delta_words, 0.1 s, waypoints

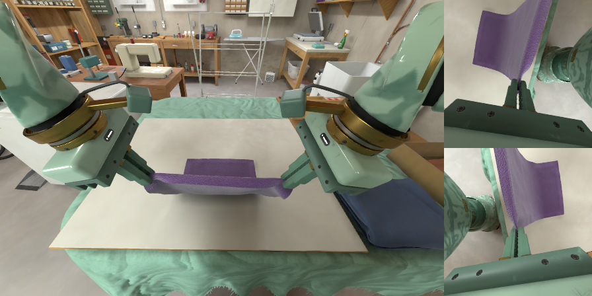R 123 226 166, -26 95 16, -2 -17 99, 3. L -141 225 173, 25 95 17, 2 17 -99, 6. Base. Head 0 42. Camera 1299, 0 67 74, 100 0 0

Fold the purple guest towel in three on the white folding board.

R right 1 down 11 tipaway 1 close 3 L left 1 down 11 tipleft 1 open 1 B500500500 E498500
